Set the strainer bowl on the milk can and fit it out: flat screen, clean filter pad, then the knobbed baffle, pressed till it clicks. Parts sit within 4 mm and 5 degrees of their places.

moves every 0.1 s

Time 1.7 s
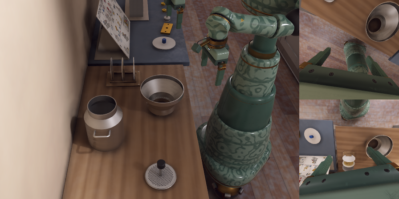C543 R530667554500600500530500404110e540584620 L559676469500600500470500596110e629629484

hold
R500499500 L500499500
Re499502501 Le498505503
Re498504502 Le497509506
R501500500e498505503 Le497511506
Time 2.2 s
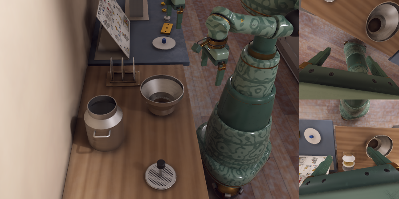C543 R530667554500600500529500404110e540585621 L559676469500600500471500596110e628631485

Re499504502 L500500500
hold
hold
hold
hold
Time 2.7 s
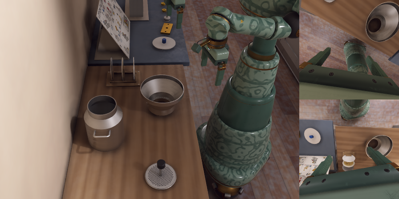C543 R530667554500600500530500404110e540586621 L558676469500600500470500596110e628633486

hold
Le503501489
Le504501480
hold
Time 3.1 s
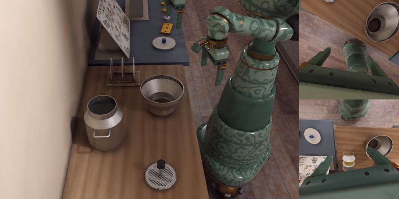C543 R530667554500600500530500404110e540586621 L558676469500600499470500596110e629633482

hold
R500500501
R500500501
hold
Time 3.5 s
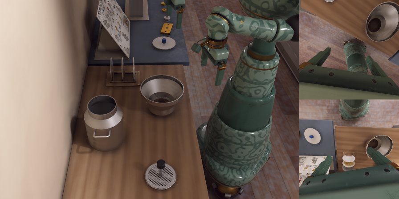C543 R530667554500600500530500404110e540586621 L558676470500600500471500596110e629633481

hold
B501501499
B504505496
B509510492
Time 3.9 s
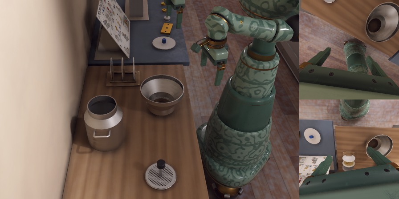C543 R529667554500600500529500404110e540586621 L558676469500600500471500596110e628633480

L500500499 B513515488
B517520484
B522525481
B525529478
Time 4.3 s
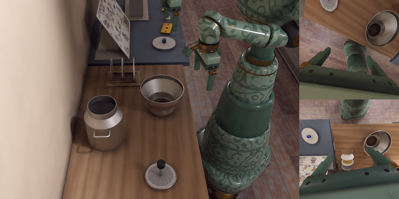C543 R525667547500600500524500403110e539586615 L549676462500600500476500597110e621633471

B528531475
B530533473
B531535472
B531536472
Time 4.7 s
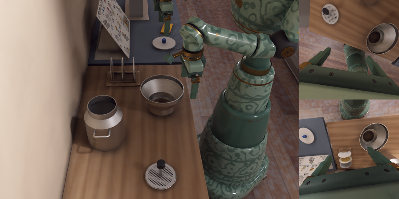C543 R517667538500600500516500401110e536586605 L534676451500600500484500599110e607633455

B531535472
B530534473
B529532474
B526529477
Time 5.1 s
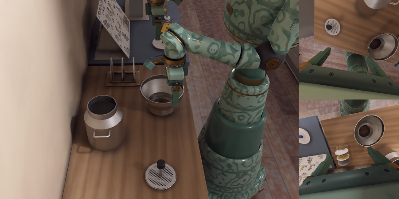C543 R509667530500600500509500400110e533586595 L519676442500600500491500600110e592633440

B523526479
B519522483
B515518486
B511513490
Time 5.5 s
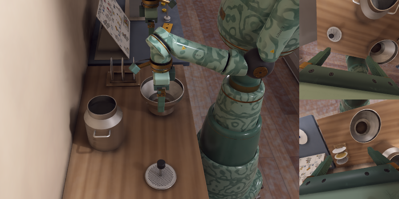C543 R503667526500600500504500400110e531586589 L509676437500600500496500600110e581633431

B506507494
hold
hold
hold
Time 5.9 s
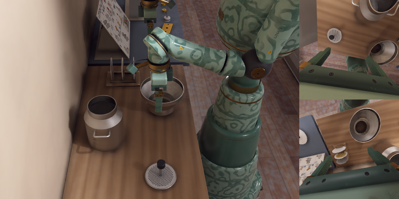C543 R503667525500600500503500400110e530586588 L508676437500600500497500600110e579633429

hold
hold
hold
hold
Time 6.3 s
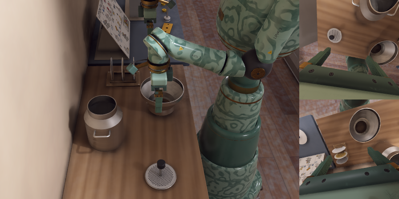C543 R503667525500600500503500400110e530586588 L508676436500600500497500600110e579633429

hold
R497498502500504500497 L501500500500500500460
R491496504500508500491 L500500500500500500460
R486494507500513500500 L500500500500500500460
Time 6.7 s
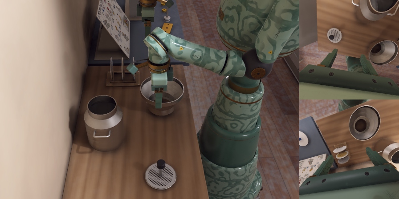C543 R501666526500600500498500400101e530586588 L509676437500600500497500600071e579633429

R483493509500516500494 L500499500500500500474
R482492510500518500500
R481492510500519500494
R480492510500519500500
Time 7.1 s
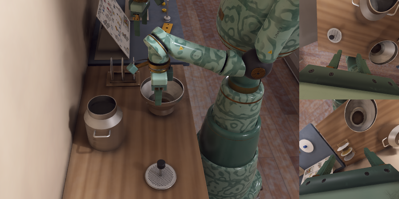C543 R494663530501600500473500404089e530584589 L509676437500600500497500600045e579633429

R480492509500519501494
R481492509500518501500
R481492510500518500494
R481492510500518500500
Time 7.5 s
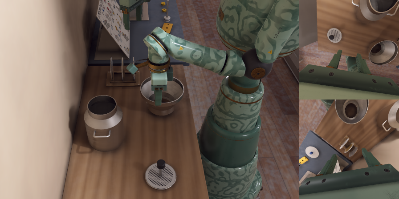C543 R486660534500600500448500415077e530583588 L508676437500600500497500600045e579633429

R481492510500519500494
R481492510500519500500
R481492510500518501494
R481492510500518501500
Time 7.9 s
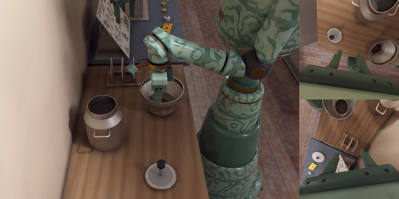C543 R476657539500600500425500434065e528582587 L508676437500600500497500600045e579633429

R481492510500518500494
R481492509500518500500
R481492509500518500494
R481492510501519501500
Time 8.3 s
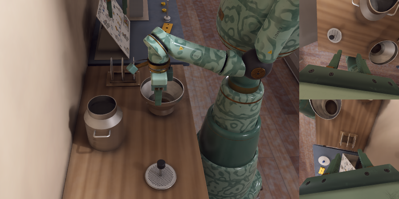C543 R468653543500600499410500457053e526581585 L508676437500600500497500600045e579633429

R481492510501519501494
R482492510500518500500
R482491510500518500495
R482492509500517501500
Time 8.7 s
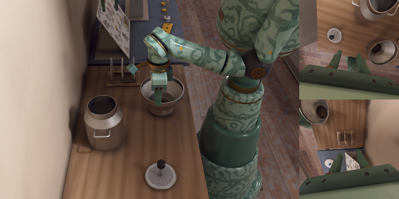C543 R460650548500600500401500483042e524580581 L508676437500600500497500600045e579633429

R484494508500515501500
R489495506500511500500
R493496504500507500500
hold
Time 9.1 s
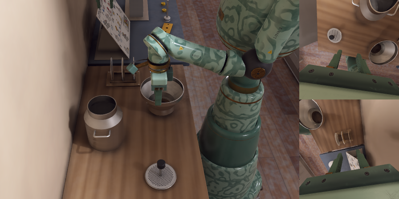C543 R456648550500600500400500497042e522579577 L508676437500600500497500600045e579633429

R499499500500501501497
R500499500500501500497
hold
hold
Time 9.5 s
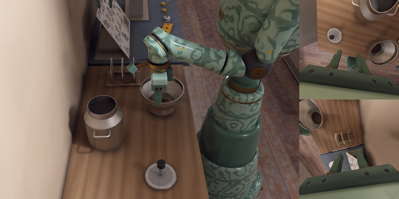C543 R456648550500600500400500498039e522579577 L508676437500600500497500600045e579633429

hold
L499499501
L494495507501501502500
L485488517502503505500e490498496
L476479529504505507500e482496491
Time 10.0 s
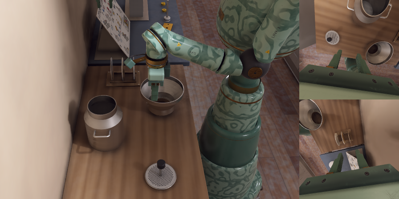C543 R456648550500600500400500498039e522579577 L504672441496600502500498600045e577633429

L471471539506507509500e475493489
R500500500 L471465549507509510500e469490489
L475462556507510510500e465487487
L483462559507511508500e461483485
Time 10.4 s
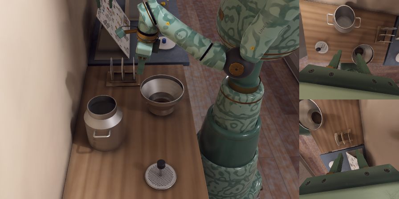C543 R456648550500600500400500498039e522579577 L494660459484598511511491599045e565629425

L494466557506512506500e460479483
L505473550504512503500e460475481
Re501504500 L515482539501511499500e461472480
L521491526498509496500e464470481
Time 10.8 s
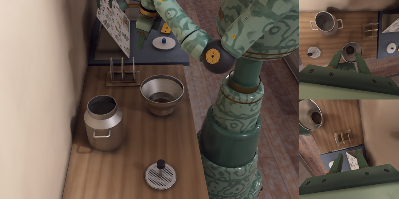C543 R456648550500600500400500498039e522579577 L496648482483597517529488595045e548619418

L525500512496506494500e468469481
L525506500494503492500e472469481
L523509490492500491500e476470483
L519510484492498492500e481473486
